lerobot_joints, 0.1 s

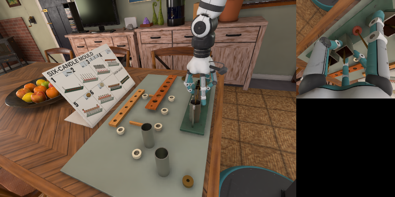R joints 4 31 131 0 18 -15, 435 -26 108, 0 0 -100, 98 18 0, 37, tips 0 -27 146, 95 -31 143, 16 21 146, -15 21 146, -94 -30 144. Torso joints 756. Base. Camera 275 525 455, 52 -64 -56, -82 -56 -12
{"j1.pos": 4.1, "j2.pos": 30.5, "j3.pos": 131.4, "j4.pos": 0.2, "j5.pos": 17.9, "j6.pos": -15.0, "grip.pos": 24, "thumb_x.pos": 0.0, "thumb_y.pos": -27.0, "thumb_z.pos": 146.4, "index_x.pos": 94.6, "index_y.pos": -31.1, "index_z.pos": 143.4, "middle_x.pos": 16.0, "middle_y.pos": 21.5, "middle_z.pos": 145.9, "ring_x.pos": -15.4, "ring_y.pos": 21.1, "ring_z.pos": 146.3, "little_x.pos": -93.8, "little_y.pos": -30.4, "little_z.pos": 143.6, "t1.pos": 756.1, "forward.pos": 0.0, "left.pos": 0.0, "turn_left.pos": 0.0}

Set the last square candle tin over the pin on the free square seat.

{"j1.pos": 4.3, "j2.pos": 30.6, "j3.pos": 131.4, "j4.pos": 0.3, "j5.pos": 17.9, "j6.pos": -15.2, "grip.pos": 14, "thumb_x.pos": 0.0, "thumb_y.pos": -22.5, "thumb_z.pos": 144.4, "index_x.pos": 97.1, "index_y.pos": -31.6, "index_z.pos": 141.4, "middle_x.pos": 15.4, "middle_y.pos": 18.0, "middle_z.pos": 144.4, "ring_x.pos": -14.9, "ring_y.pos": 17.6, "ring_z.pos": 144.8, "little_x.pos": -93.7, "little_y.pos": -30.4, "little_z.pos": 143.6, "t1.pos": 755.9, "forward.pos": -0.2, "left.pos": -0.2, "turn_left.pos": 0.0}
